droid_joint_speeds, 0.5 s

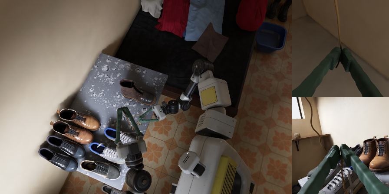R joints -40 117 27 135 63 1 58, 573 -192 211, 65 72 26, 74 -67 0, 0. L joints 158 19 -43 97 -45 -27 102, 544 -51 816, 53 -76 37, 74 63 24, 1. Torso joints 207. Camera 352 135 1540, 17 -34 -93, -93 -38 -4

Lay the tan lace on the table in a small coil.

[0.00, 0.00, 0.00, 0.00, 0.00, 0.00, 0.00, 0.98, 0.05, -0.37, -0.09, -0.60, 0.32, 0.08, -0.43, 1.00, 0.000]
